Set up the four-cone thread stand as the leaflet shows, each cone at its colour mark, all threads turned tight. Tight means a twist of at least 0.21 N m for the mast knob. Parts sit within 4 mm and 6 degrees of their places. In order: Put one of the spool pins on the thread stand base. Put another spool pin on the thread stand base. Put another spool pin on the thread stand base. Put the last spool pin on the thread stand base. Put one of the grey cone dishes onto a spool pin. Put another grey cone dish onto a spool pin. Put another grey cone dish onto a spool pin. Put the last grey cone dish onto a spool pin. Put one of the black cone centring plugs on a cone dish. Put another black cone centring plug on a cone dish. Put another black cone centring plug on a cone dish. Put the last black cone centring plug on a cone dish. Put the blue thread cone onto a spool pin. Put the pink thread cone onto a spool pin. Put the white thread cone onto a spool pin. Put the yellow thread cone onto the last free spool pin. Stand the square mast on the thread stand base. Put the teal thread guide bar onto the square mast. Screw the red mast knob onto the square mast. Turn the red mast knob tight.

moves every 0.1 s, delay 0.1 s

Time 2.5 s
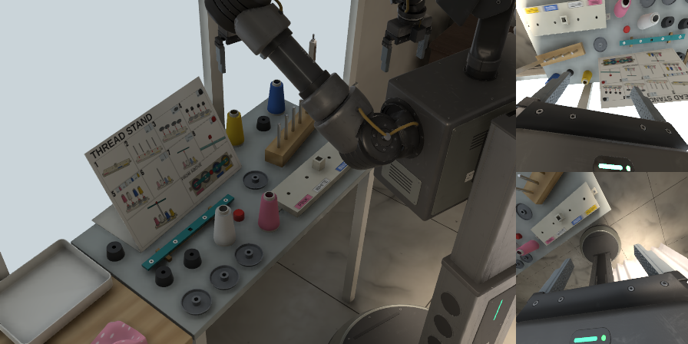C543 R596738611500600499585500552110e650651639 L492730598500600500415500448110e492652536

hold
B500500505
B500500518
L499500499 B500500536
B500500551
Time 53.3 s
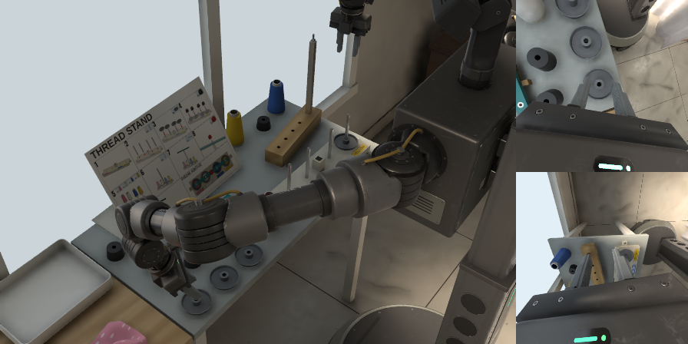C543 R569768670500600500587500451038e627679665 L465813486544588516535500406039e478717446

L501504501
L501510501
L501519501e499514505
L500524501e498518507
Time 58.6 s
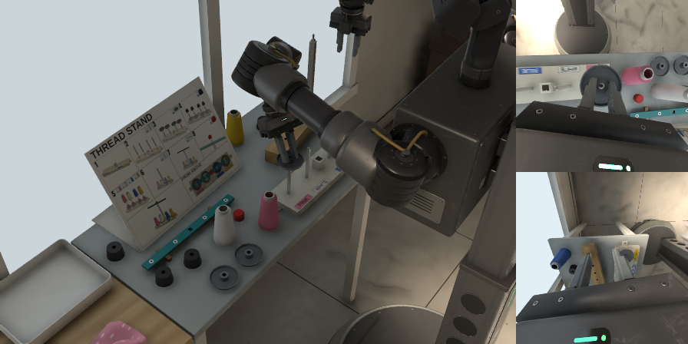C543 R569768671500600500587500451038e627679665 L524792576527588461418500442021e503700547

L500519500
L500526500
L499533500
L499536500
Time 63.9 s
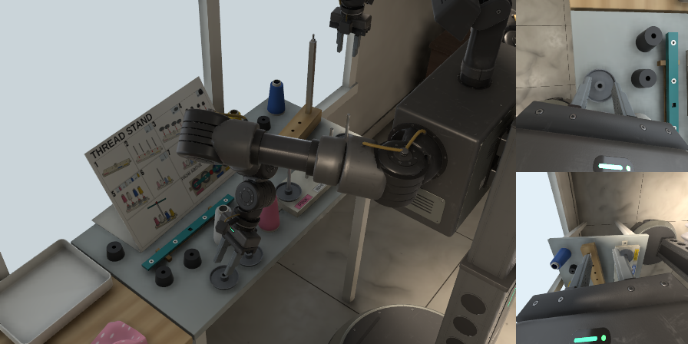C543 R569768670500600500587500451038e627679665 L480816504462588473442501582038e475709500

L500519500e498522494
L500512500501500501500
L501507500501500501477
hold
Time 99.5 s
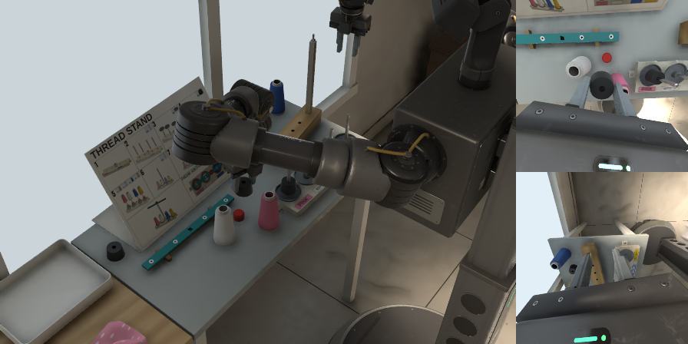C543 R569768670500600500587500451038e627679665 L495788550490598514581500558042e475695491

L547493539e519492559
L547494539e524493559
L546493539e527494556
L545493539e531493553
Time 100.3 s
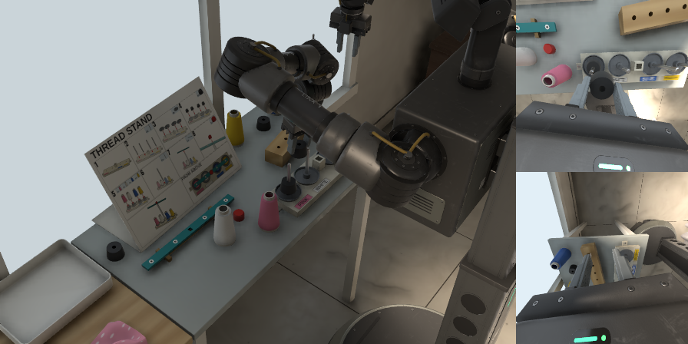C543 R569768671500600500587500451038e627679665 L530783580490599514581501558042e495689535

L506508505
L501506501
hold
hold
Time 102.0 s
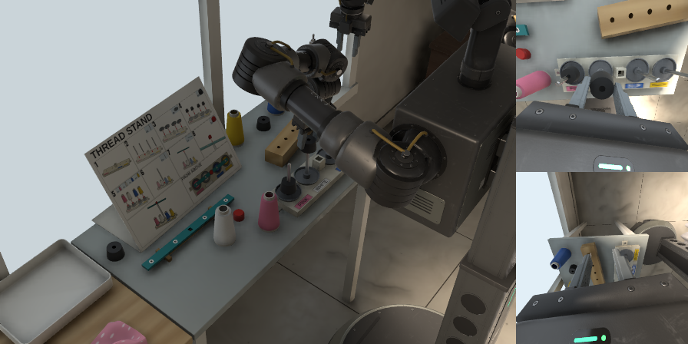C543 R569768670500600500587500451038e627679665 L536792593490599514582500558042e503697546

L501526501
L501531501e503521506
L501534500
L500534499
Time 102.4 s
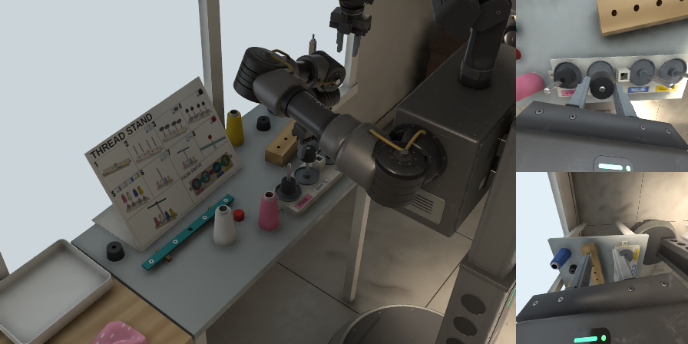C543 R569768671500600500587500451038e627679665 L536801593490599514582500558042e503705548

L500528499
L500521500
L500514500
L500509500
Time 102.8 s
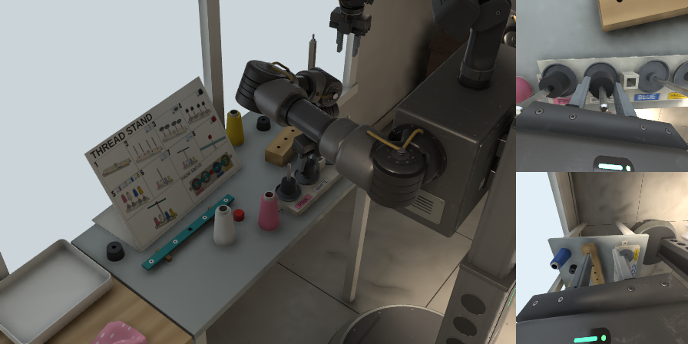C543 R569768671500600500587500451038e627679665 L537813593490599514582500558042e504713549

hold
hold
hold
L501503499500500500520
hold
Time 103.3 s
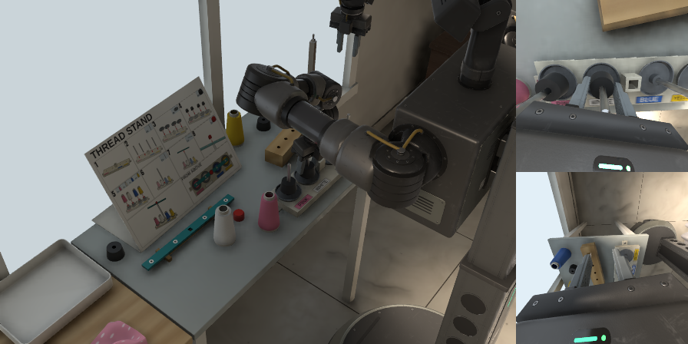C543 R569768670500600500587500451038e627679665 L536815593490598514582500558042e504715549

hold
hold
hold
hold
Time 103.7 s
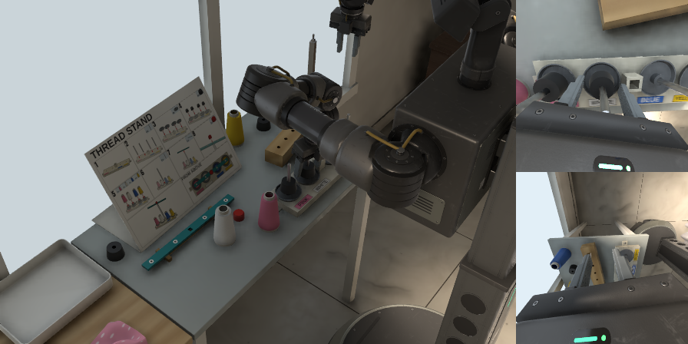C543 R569768671500600500587500451038e627679665 L537816593490598514582500558062e504716549

L500498500
L500493500
L500486500
L500473500
L500462500
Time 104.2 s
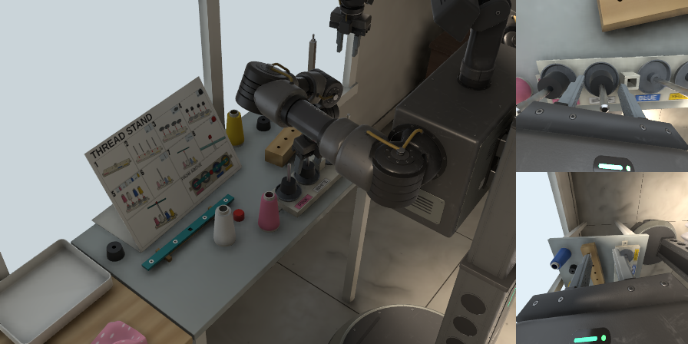C543 R569768671500600500587500451038e627679665 L537812593490598514582500558062e504714549

L500455500
L500454500e499463494
L500461500e501468495
L500472500e500476495
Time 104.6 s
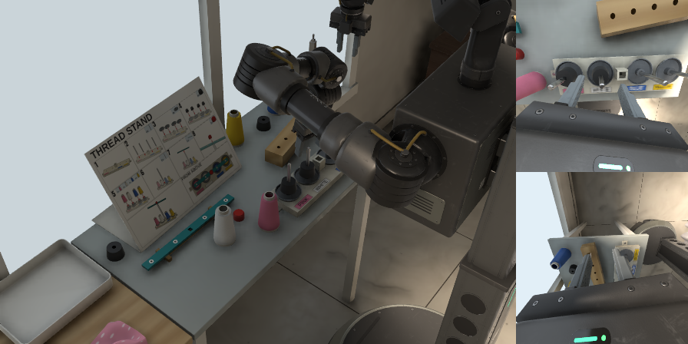C543 R569768670500600500587500451038e627679665 L537794593490598515582500558062e503701547

L500484499
L500490500
L500496500
hold
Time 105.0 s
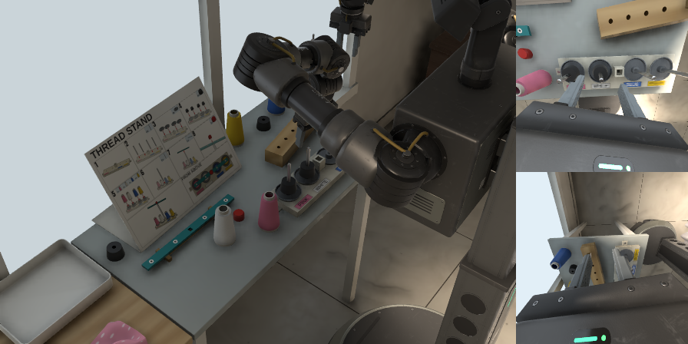C543 R569768671500600500587500451038e627679665 L537788593490598514582500558062e503694546

hold
hold
B500500496
B500500484
B500500467
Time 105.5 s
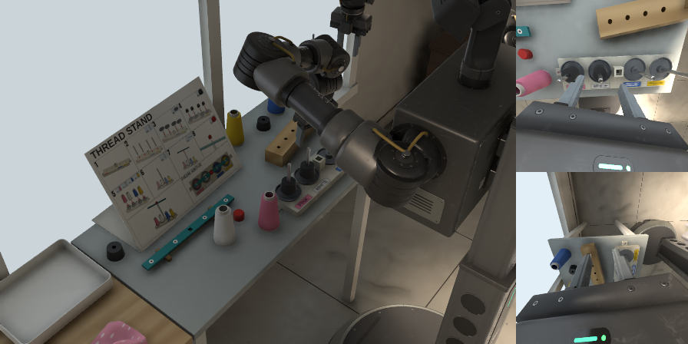C543 R570768671500600500587500451038e628679665 L537788594490598514582500557062e504694546

R503500501 L502500501 B500500451
R504500502 B500500440
L503499501 B500500435
L501499500 B500500434
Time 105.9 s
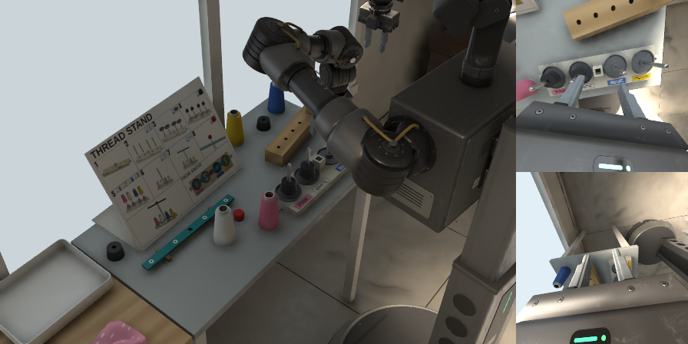C543 R594768677500600500578500438038e647679663 L550788606492598516590500544062e508694562

B500500439
B500500450
L499500499 B500500464
B500500481
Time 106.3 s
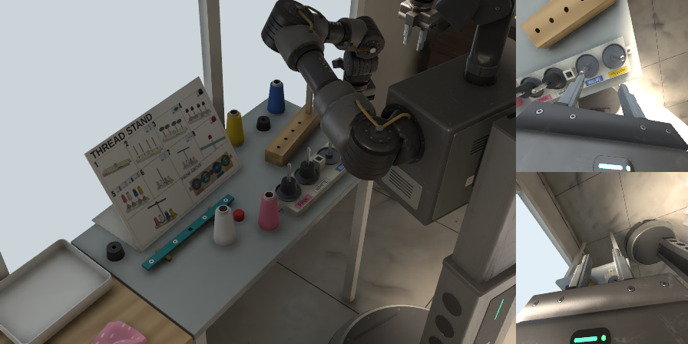C543 R622768680500600500567500425038e673679656 L566788617495598517596500528062e519694582

R497500499 L498500499
L497500499500500499500
hold
hold
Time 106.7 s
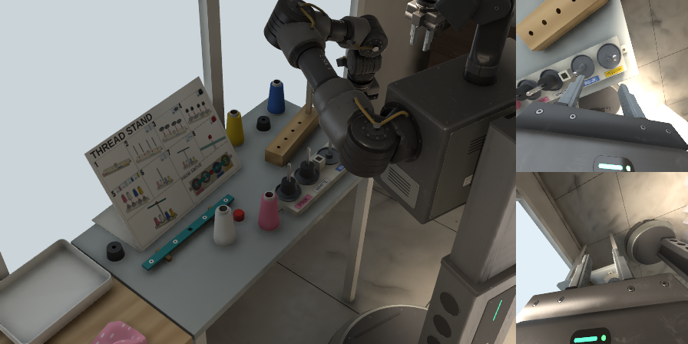C543 R625768679500600500565500424038e678679654 L568788618496598517597500526062e520694585

hold
hold
hold
hold
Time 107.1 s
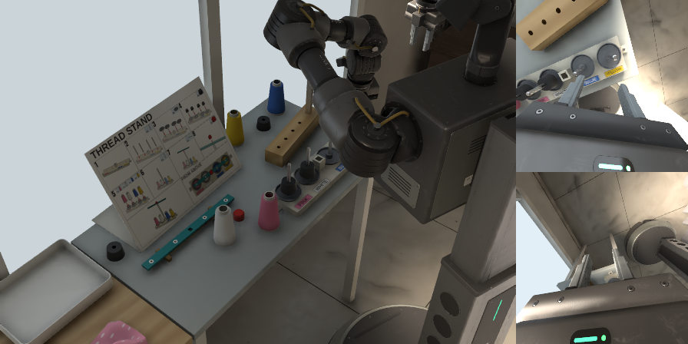C543 R625768680500600500565500424038e678679654 L568788618496598517596500526062e520694585

L493500497
L485499494501501500500
L471499489501502500500
L458498484502503500500
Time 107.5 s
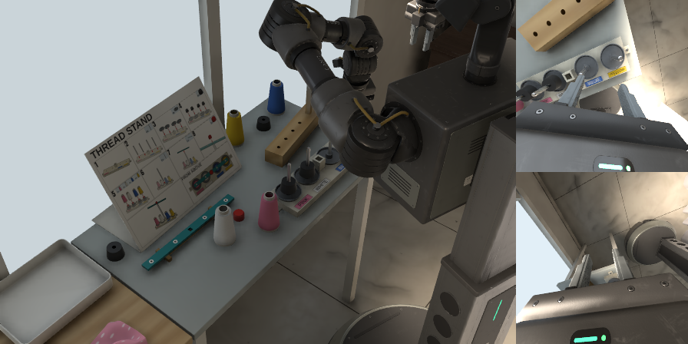C543 R625768680500600500565500424038e678679654 L564788616496598518597500525062e517694584

L449498480502504501500
L445498479502504501500
L444498478502504501500e451497459
L443498478502504501500e452498454
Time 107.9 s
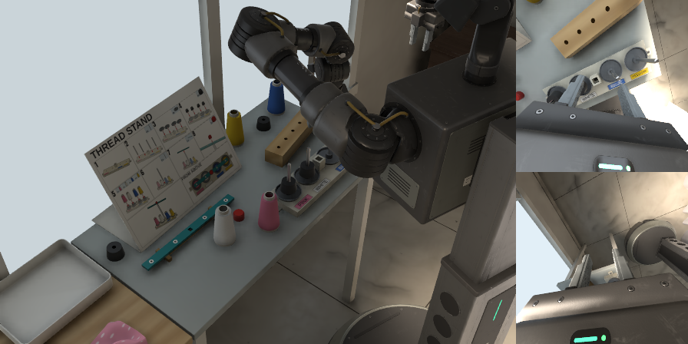C543 R624768679500600500565500424038e678679654 L544787609496598521598500521062e500693573

L443498478503504500500e454500449
L443498478502504500500
L443498478502504500500
L444498478502504501500
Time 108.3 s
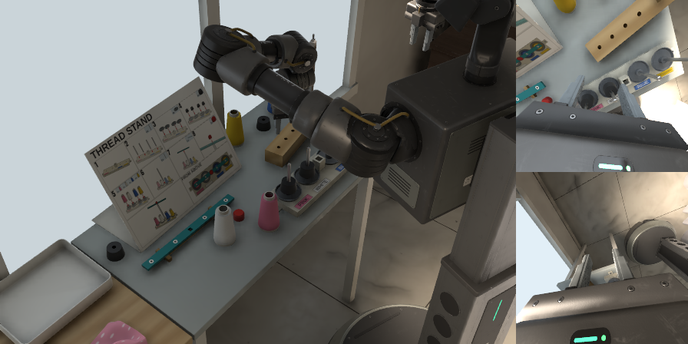C543 R625768680500600500565500424038e678679654 L524786601497597524599499516062e481693553

L445498478503504501500
L445498477503504501500
L445498475502504500500e480506439
L445498473502504500500e485505440
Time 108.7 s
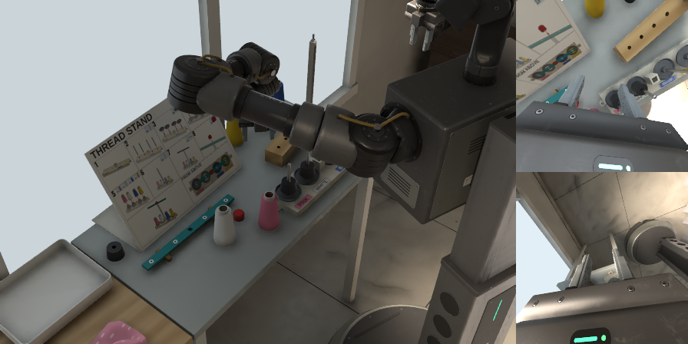C543 R625768679500600500565500424038e678679654 L499786591498596528600500509062e469697529

L446498472502504501500
L448498471503503501500
L449498469503503500500
L450498467502504500500
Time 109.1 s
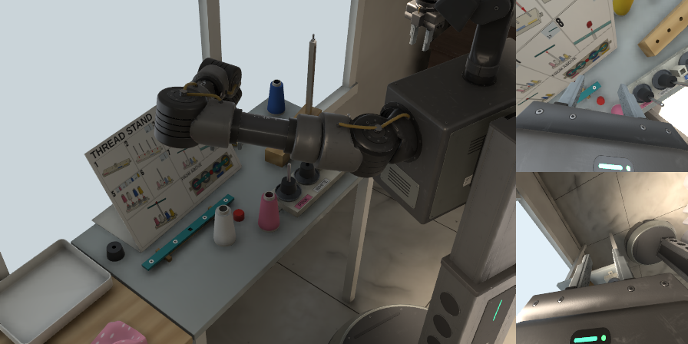C543 R625768679500600500565500424038e678679654 L480785582499595530600500504062e463700505

L450498465502504500500
L451498465502504501500
L452498463503504501500e506507460
L454498463503504500500
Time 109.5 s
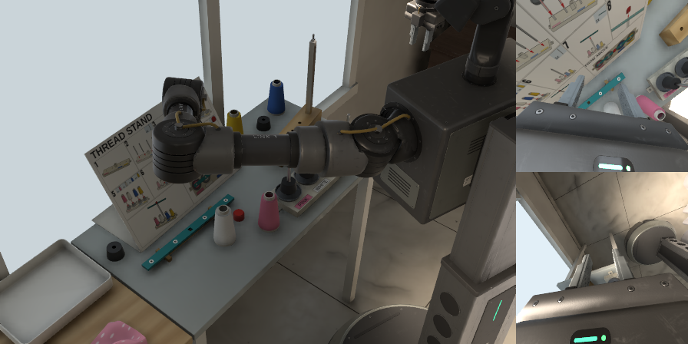C543 R625768679500600500565500424038e678679654 L458784567501594534600500498062e464704486

L454498462502504500500
L454498462502504500500
L454498462502504501500
L454498462502504501500
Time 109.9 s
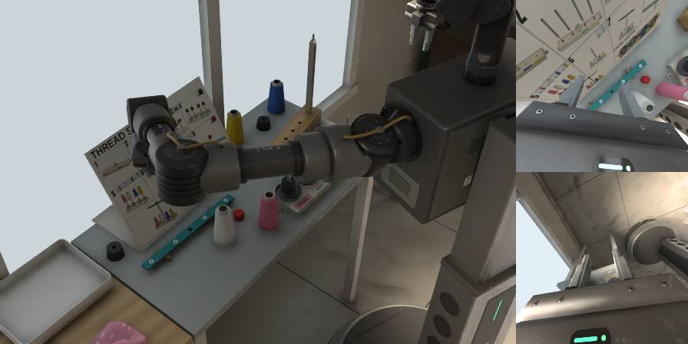C543 R625768679500600500565500424038e678679654 L442783553503593537600499493062e466707473

L454498462502504500500
L455499462502504500500
L456504464502503500500
L459511467502503500500
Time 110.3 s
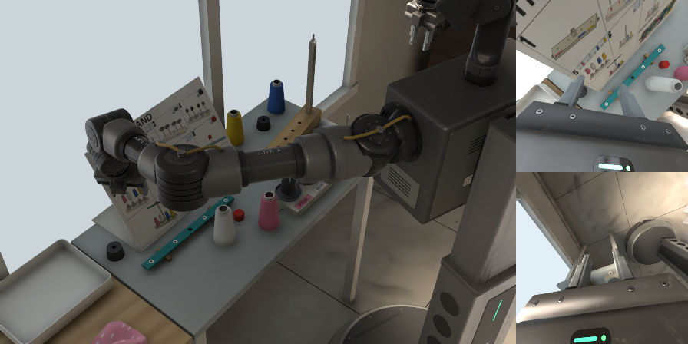C543 R625768679500600500565500424038e678679654 L422783536506591540599499487062e467709471

L467524474501503500500
L476536481
L486548489500501501500
L494552495
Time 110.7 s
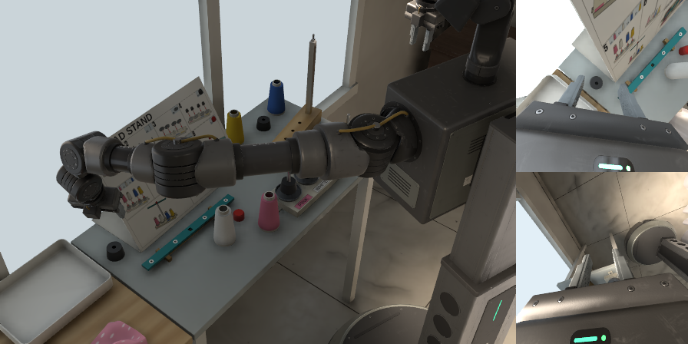C543 R625768679500600500565500424038e678679654 L409793526508591542599499484062e464711481

L499546498
L500535500
L501522501
L501512502
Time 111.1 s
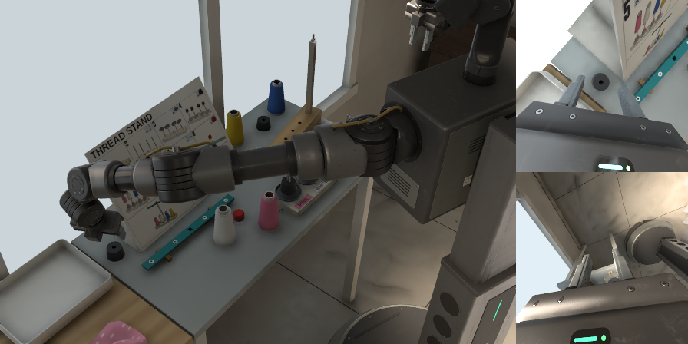C543 R624768679500600500565500424038e678679654 L408809525508591542599499483062e464719485

L501505501
hold
hold
hold
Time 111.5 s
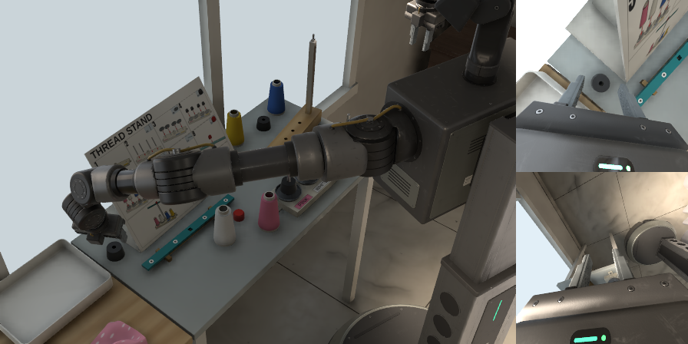C543 R625768679500600500565500424038e678679654 L409812526507591542599500484062e464721485

L500504501
L501510501
L501519501
L501524501
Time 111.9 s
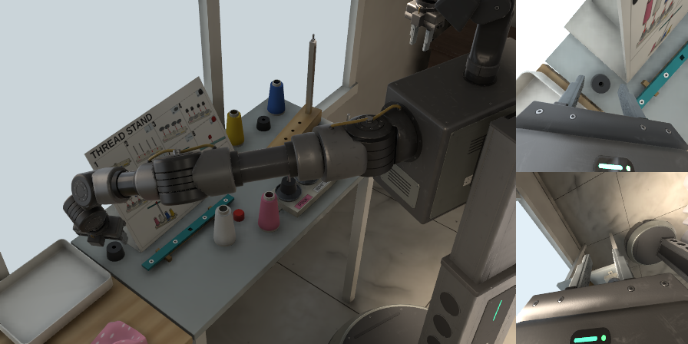C543 R625768679500600500565500424038e678679654 L409815526507591542599500484062e464723486

L501524501
L500519500
L500512500
L500507500
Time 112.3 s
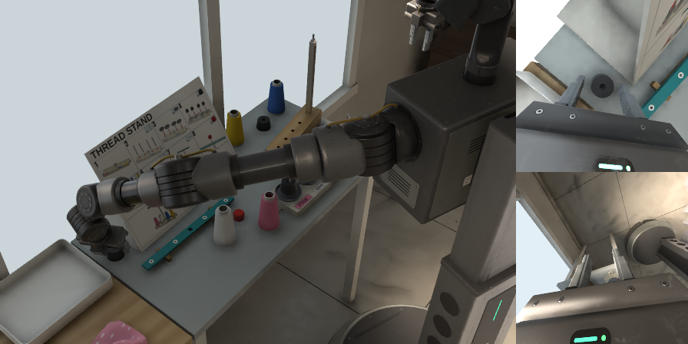C543 R624768679500600500565500424038e678679654 L409823526507591542599500484062e464729489

hold
hold
hold
L500499499500500500474
hold
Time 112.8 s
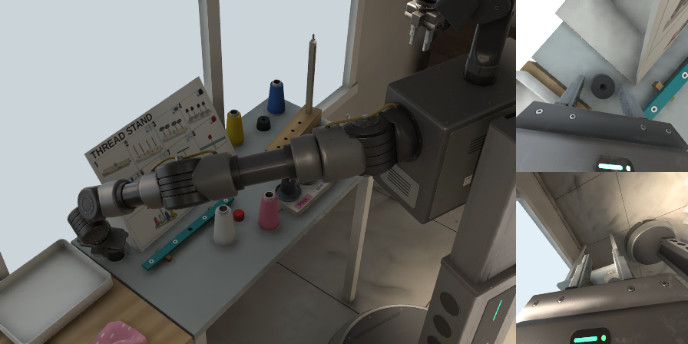C543 R625768679500600500565500424038e678679654 L409824526507591542599500484062e464730489

L500500500
hold
hold
hold
L500496500500500500492
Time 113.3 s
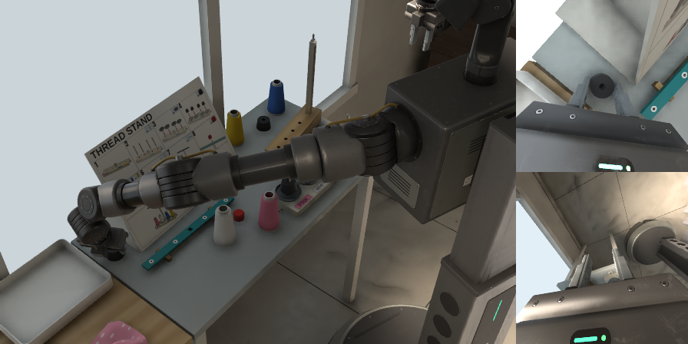C543 R625768679500600500565500424038e678679654 L409824526507591542599500484042e464730490

L500489500
L500476500
L501461500
L501448500
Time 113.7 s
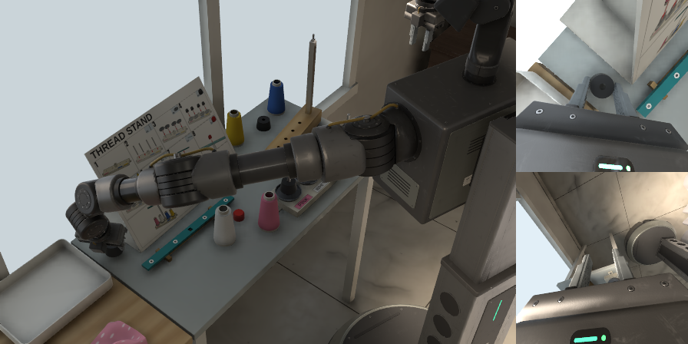C543 R624768679500600500565500424038e678679654 L409818526507591542599500484042e464727488

L501441500
L503440503
L507443508
L514453515500499499500
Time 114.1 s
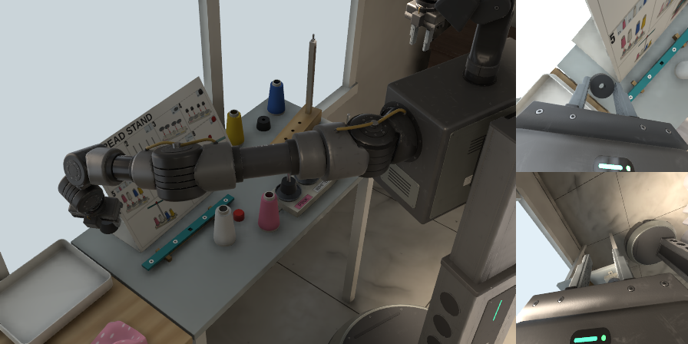C543 R625768679500600500565500424038e678679654 L409796527507590542599500484042e464714481

L520464523500497500500
L528478532500496500500
L535490540500496500500
L540497543500495499500
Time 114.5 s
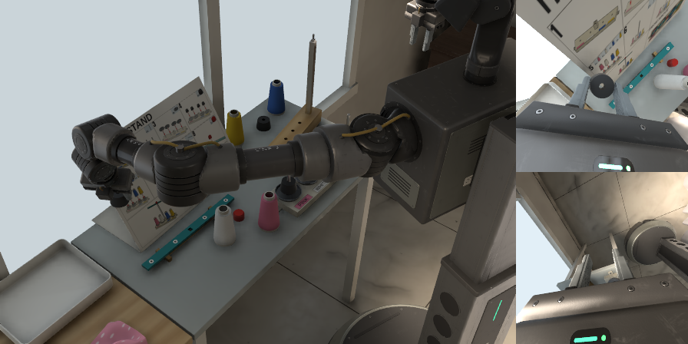C543 R625768679500600500565500424038e678679654 L418783537505591542599500488042e466709474

L543500543500495499500
L546501541500495499500
L548501538501495500500
L550500535501494500500e499498504
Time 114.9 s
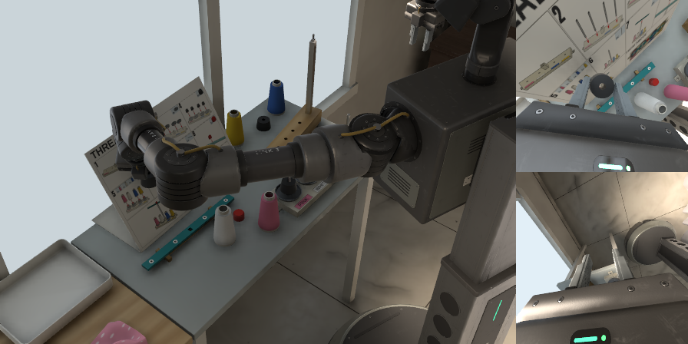C543 R625768679500600500565500424038e678679654 L435783554502591542600500495042e466710473

L551500533501494500500e498494511
L553500531500494499500
L554501528500495499500
L555502527500495500500
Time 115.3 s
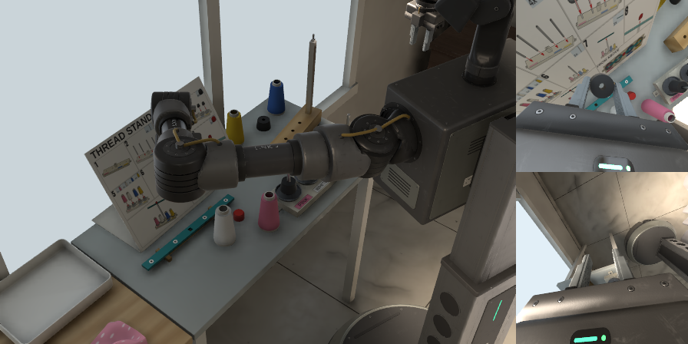C543 R625768679500600500565500424038e678679654 L453784565499591542600500503042e465708477

L556502524500495500500
L557501524501494499500
L557501523500494499500e496491545
L556501524500495500500e498487554
